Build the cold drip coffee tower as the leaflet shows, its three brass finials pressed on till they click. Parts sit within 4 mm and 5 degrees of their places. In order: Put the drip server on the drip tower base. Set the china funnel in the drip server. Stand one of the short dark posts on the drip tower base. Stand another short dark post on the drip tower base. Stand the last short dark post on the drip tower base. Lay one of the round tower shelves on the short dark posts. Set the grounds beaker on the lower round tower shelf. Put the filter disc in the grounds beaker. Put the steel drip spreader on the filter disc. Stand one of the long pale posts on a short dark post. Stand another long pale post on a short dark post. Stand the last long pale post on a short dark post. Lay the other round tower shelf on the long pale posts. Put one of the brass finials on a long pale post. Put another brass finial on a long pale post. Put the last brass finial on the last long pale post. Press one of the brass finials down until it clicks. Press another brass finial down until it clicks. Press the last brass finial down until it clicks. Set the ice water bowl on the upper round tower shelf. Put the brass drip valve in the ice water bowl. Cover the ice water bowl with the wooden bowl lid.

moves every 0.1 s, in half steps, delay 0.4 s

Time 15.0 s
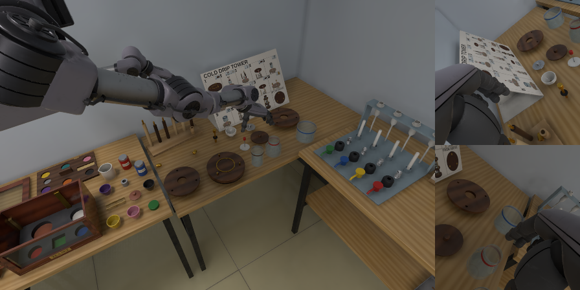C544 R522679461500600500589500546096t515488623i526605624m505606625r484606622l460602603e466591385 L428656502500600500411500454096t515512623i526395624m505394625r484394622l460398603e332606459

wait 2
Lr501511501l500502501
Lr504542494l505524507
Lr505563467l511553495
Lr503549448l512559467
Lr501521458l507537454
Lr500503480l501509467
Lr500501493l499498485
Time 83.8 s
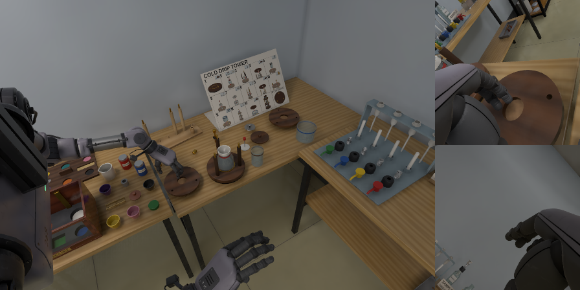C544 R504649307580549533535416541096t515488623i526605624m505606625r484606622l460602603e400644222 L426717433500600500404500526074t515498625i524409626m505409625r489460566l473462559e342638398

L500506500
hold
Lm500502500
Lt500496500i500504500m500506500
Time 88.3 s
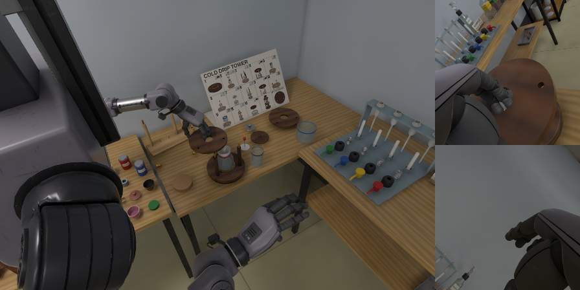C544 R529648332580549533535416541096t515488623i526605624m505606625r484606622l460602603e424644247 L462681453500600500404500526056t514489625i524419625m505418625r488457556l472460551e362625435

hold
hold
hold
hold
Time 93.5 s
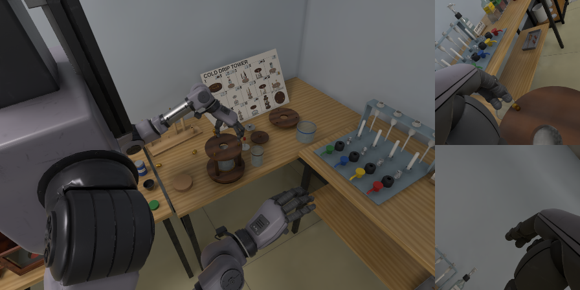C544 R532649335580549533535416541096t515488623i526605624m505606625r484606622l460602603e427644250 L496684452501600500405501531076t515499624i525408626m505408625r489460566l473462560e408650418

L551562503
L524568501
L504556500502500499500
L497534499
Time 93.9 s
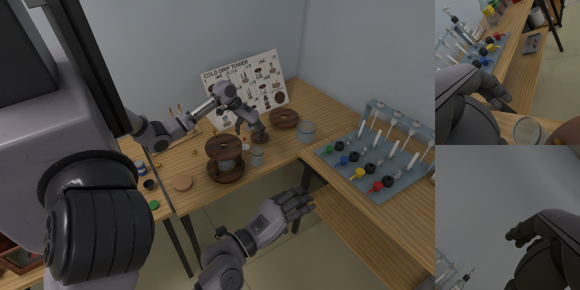C544 R532649335580549533535416541096t515488623i526605624m505606625r484606622l460602603e427644250 L517685453500600499407500536076t515499624i525408626m505408625r489460566l473462560e433646416

L498512501
hold
hold
hold
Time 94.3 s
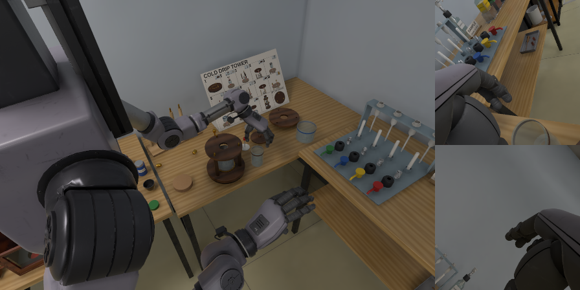C544 R532649335580549533535416541096t515488623i526605624m505606625r484606622l460602603e427644250 L524698453499600499408500538076t515499624i525408626m505408625r489460566l473462560e441643415

hold
L500522500
L500544500
L500552500
L500548500
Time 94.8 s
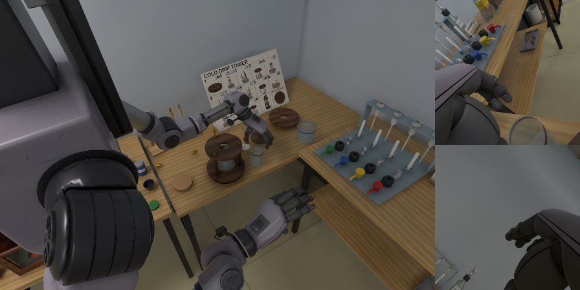C544 R532649335580549533535416541096t515488623i526605624m505606625r484606622l460602603e427644250 L524699453500600500408500538076t515499624i525408626m505408625r489460566l473462560e441643415

L500540500502500499500
L500528500
L500514500
hold
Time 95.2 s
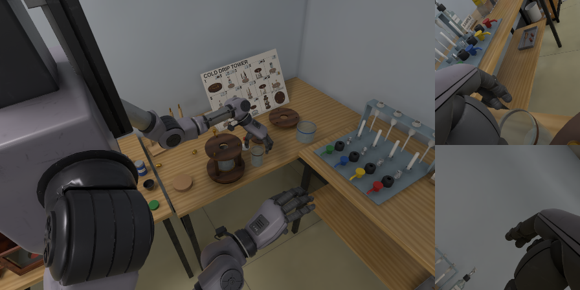C544 R532649335580549533535416541096t515488623i526605624m505606625r484606622l460602603e427644250 L524708453500600500408500538076t515499624i525408626m505408625r489460566l473462560e443642415

hold
Lt500499500i500501500m500502500
Lt500495500i500505500m500505500
Lt500492500i499508500m500509500
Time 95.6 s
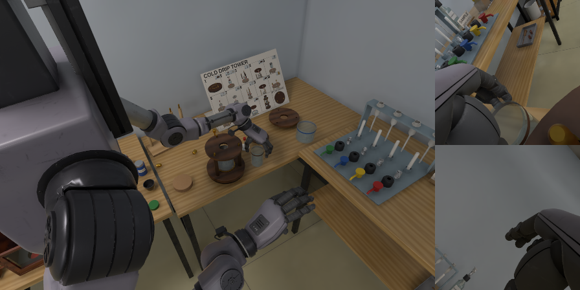C544 R532649335580549533535416541096t515488623i526605624m505606625r484606622l460602603e427644250 L524713453500600500408500538076t515499624i525408626m505408625r489460566l473462560e445641416

Lt500490500i499510500m500510500
Lt500489500i499510500m500511500
Lt500490500i499510500m500511500
Lt500502500i500501500m500499500
Lt501495499i500501499m500501499r500500499l500500499
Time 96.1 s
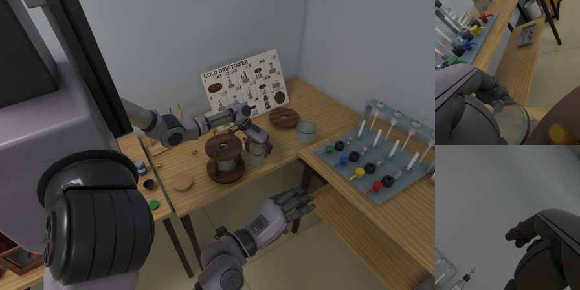C544 R532649335580549533535416541096t515488623i526605624m505606625r484606622l460602603e427644250 L524713453500600500408500538063t515493625i524414626m505415625r489460566l473462560e444641416

L498502501t501487498i500504499m500504498r500500497l500500497
Lt501482498i499508499m500508498
Lr500500497l500500498
Lt501483498i499510499m500510498r500500497l500500498
Ll500500498
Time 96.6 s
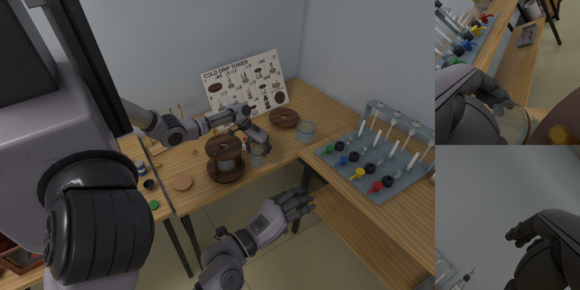C544 R532649335580549533535416541096t515488623i526605624m505606625r484606622l460602603e427644250 L524713453500600500408500538054t515489625i523420625m505420625r489460566l473462559e444641416

Lr500500497l500500498
hold
L500494500r500499497l500499498
L500468500
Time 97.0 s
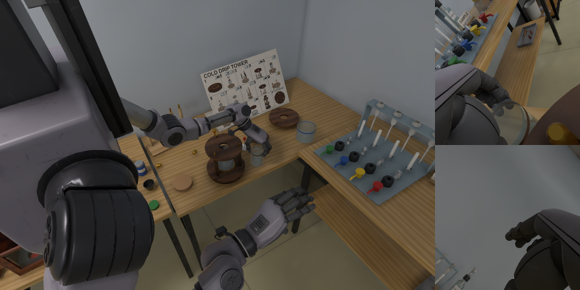C544 R532649335580549533535416541096t515488623i526605624m505606625r484606622l460602603e427644250 L524713453500600500408500538051t515486624i523420625m505420625r489460562l473462556e444641416

L499438503
L495414504500498500500r500499498l500499498
L491402504
L486400503498498501500
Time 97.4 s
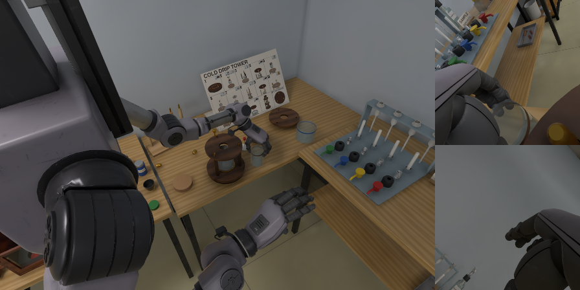C544 R532649335580549533535416541096t515488623i526605624m505606625r484606622l460602603e427644250 L524713453500600500408500538051t515487624i523421625m505421625r488459558l473462554e444641416

L484398504498496501500
L482406503500494500500
L475414502500492500500
L466430497498490501500
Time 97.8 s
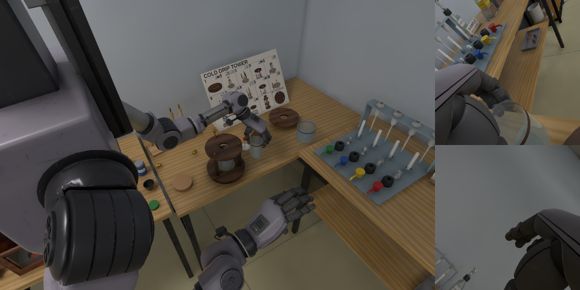C544 R532649335580549533535416541096t515488623i526605624m505606625r484606622l460602603e427644250 L523696454500600501407500537051t515487624i523421625m505421625r488458556l472460552e439644415

L455444495498492501500
L433464489498498501500
L411478485498504501500
L403496479499508503500
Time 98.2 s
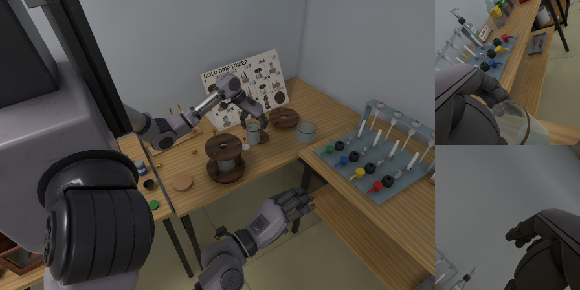C544 R532649335580549533535416541096t515488623i526605624m505606625r484606622l460602603e427644250 L519676454500600501406500533051t515487624i523421625m505421625r488458556l472460551e435645417

L408506482500512500500
L424508484500510500500
L442506489498508501500
L469504493
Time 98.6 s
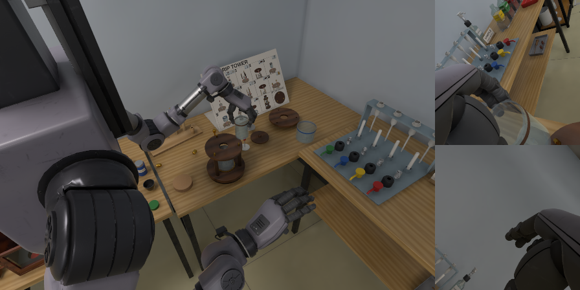C544 R532649335580549533535416541096t515488623i526605624m505606625r484606622l460602603e428644250 L505667452500600500405500531051t515487624i523421625m505421625r488458556l472460551e420648420

hold
hold
hold
L501516502499500503500
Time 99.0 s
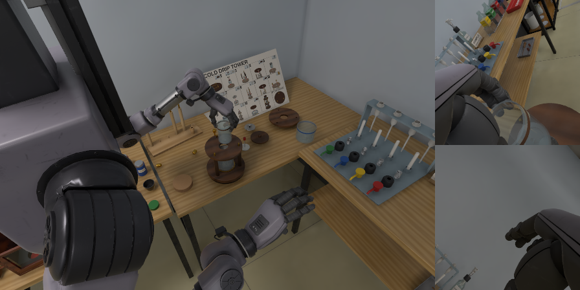C544 R531649335580550533535416541096t515488623i526605624m505606625r484606622l460602603e428644250 L488668448500600501407500537051t515487624i523421625m505421625r488458556l472460551e399647426

L501532502
L501532502
L498526501
L500520500
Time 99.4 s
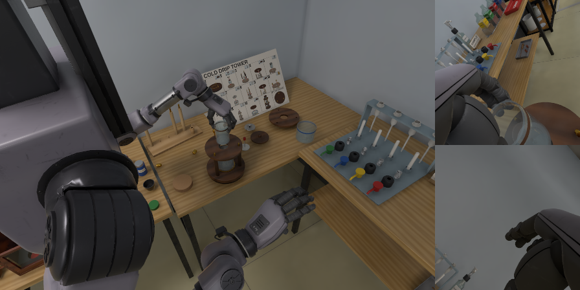C544 R532649335580549533535416541096t515488623i526605624m505606625r484606622l460602603e427644250 L487668448500600500407500538051t515487624i523421625m505421625r488458556l472460551e397646427

L500518500
hold
hold
hold
